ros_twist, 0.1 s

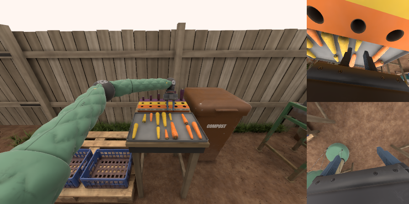R 425 -606 294, 0 0 -100, 0 -100 0, 110. L 868 31 69, -47 -10 -88, 20 -98 0, 35. Base. Head 12 27. Camera 149 15 500, 87 19 -46, 21 -98 0

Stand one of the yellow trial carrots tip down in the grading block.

right_twist: {linear: {x: 0.000, y: 0.000, z: 0.000}, angular: {x: 0.00, y: 0.00, z: 0.00}}
right_gripper: {position: 0.110}
left_twist: {linear: {x: 0.003, y: -0.002, z: -0.099}, angular: {x: 0.00, y: 0.00, z: 0.00}}
left_gripper: {position: 0.035}
cmd_vel: {linear: {x: 0.000, y: 0.000}, angular: {z: 0.00}}
head: {pan: 0.00, tilt: 0.00}
